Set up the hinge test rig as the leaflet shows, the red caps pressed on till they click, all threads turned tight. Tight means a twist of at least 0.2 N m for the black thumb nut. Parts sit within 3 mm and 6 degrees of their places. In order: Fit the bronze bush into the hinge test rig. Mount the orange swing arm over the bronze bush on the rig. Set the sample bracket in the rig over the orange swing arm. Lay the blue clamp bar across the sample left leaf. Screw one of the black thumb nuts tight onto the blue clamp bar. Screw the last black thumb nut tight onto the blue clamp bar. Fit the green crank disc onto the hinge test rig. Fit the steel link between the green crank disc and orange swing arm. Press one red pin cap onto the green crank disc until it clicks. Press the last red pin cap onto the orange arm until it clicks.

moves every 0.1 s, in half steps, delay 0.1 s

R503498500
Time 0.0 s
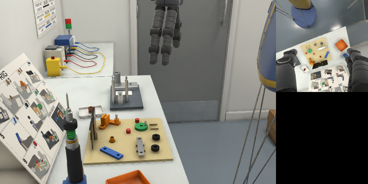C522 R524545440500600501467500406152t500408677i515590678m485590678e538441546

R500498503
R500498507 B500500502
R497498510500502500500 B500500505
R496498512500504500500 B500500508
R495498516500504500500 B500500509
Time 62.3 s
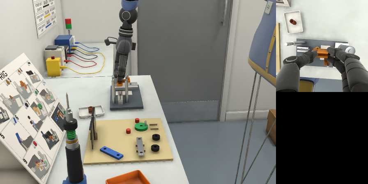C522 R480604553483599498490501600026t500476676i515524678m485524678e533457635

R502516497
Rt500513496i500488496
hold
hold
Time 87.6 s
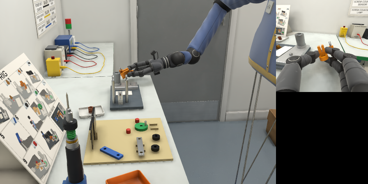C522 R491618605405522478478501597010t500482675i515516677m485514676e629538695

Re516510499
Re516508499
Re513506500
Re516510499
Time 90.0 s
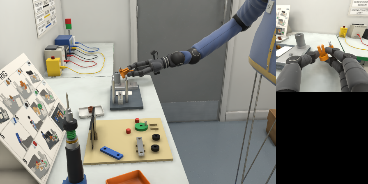C522 R490618605405522478478501597010t500483675i515516677m485514677e656563686

Re531534478
R501496498502498501500e531536475
Re532538474
R503496500500500500500e529536474
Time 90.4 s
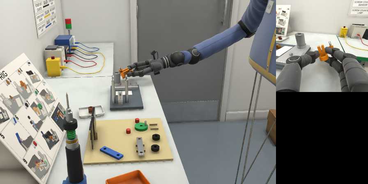C522 R491618605405522477477501597010t500483675i515516677m485514677e664574679

R501494498499502494500e512510491
R502492497497502488500e490478513
R502490494496502482500
R502494494497502478500
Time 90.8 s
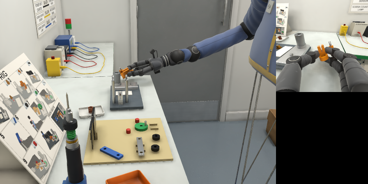C522 R491618604407530478479505598010t500483675i515516677m485514677e663573680

R500496493496502472500
R500496493494502471500
R500498493496502472500
R501500496498502473500
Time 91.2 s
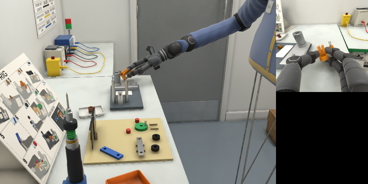C522 R491618603414547479482512598010t500483675i515516677m485514677e653560688

R498502496498502479500e478510499
R500502497498502483500e512582464
R504502498498502489500e515570466
R503496500
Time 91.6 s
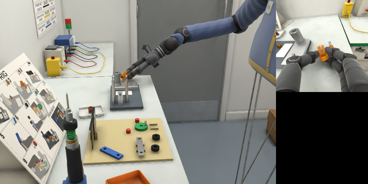C522 R491619603420557479486516598010t500483675i515516677m485514677e651566685

hold
hold
hold
R501498498
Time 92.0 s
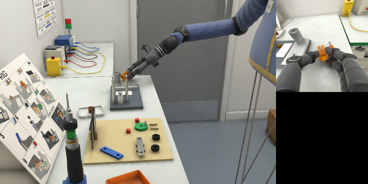C522 R491620603421558479486516598010t500483675i515516677m485514677e651569684

R501502498503498500500
R501504498
R501502498502498501500
hold
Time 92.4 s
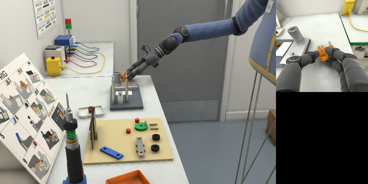C522 R491621603421558479485515598010t500483675i515516677m485514677e651569684

R502498497502500501500
hold
hold
R501498498502498501500t500508497i500488495m500499500
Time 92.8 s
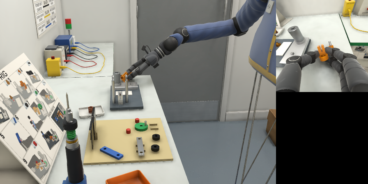C522 R491621603421558479485514598010t500483675i515516677m485514677e651570684

R501498498504496501500t500503499i500495498m500499500
R503498500510494503500t500499500i500501500m500501500
R504500498515490504500t500498500i500502500m500502500
R504500498516488505500t500497500i500503500m500504500
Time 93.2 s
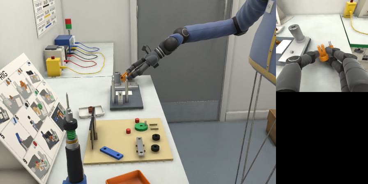C522 R491621603421558479480507598013t500481676i515519678m485515677e651569684

R504498498516488505500t500496500i500503500m500505500
R504498498516488505500t500488501i500512500m500515501
R504498498516488505500t500485501i500518500m500522501
R504498498516488505500t500487501
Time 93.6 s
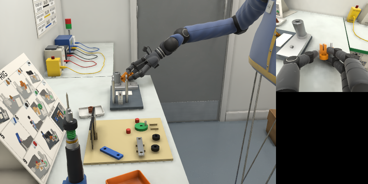C522 R491622603421558479471494595035t500471677i515529678m485528678e651567685

R506498499516488505500i500507500m500508500
R504498501516488505500t500497500
R503498500516490505500i500499500m500498500
R503498500516490505500
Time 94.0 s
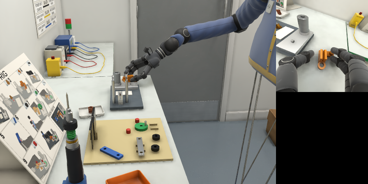C522 R492622604421558479463483591050t500464677i515537678m485537678e651565686

R504498501515488504500
R504496501509492502500
hold
hold
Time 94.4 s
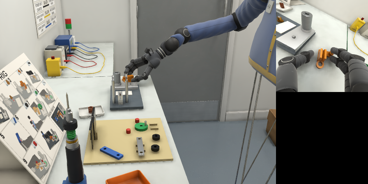C522 R493622604421558479458474587050t500463677i515536678m485536678e651563687

hold
R504486498
R506472499
R510458500e497456518
R510446500e496446522
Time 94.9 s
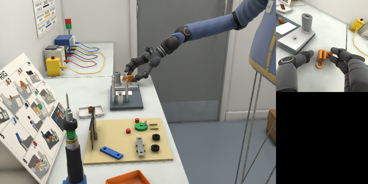C522 R493618605421558479458475587050t500463677i515536678m485536678e651558689

R511442498e500448520
R511446498e501454516
R508468499e501470508
Re503490502
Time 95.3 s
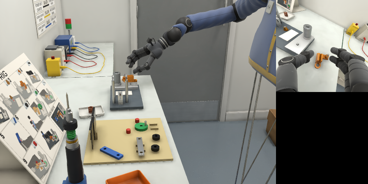C522 R495608605421558479458474587050t500463677i515536678m485536678e650549692

R500496497
hold
hold
hold
